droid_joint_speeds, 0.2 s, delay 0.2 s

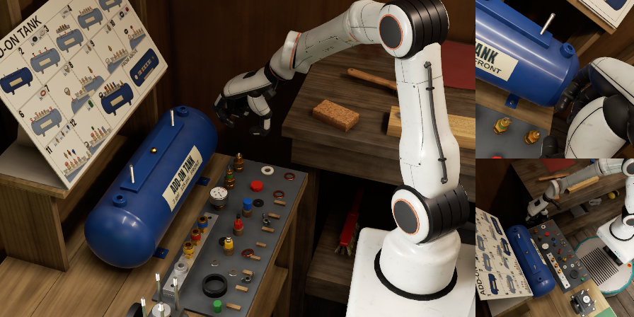R joints 47 15 114 38 30 -76, 519 -360 159, -1 1 -100, 96 -27 -1, 25, tips 24 34 155, 24 99 156, 8 61 106, -14 57 94, -30 56 85. Torso joints 490. Base. Camera 187 1088 1263, 18 -76 -63, -97 -24 1

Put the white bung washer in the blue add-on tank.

[0.17, 0.20, 0.14, 0.80, -0.11, -0.94, 0.82, 0.000, 0.000, 0.000, 0.000, 0.000, 0.000, 0.000, 0.000, 0.000, 0.000, 0.000, 0.000, 0.000, 0.000, 0.000, 0.000, 0.000, 0.000, 0.00]
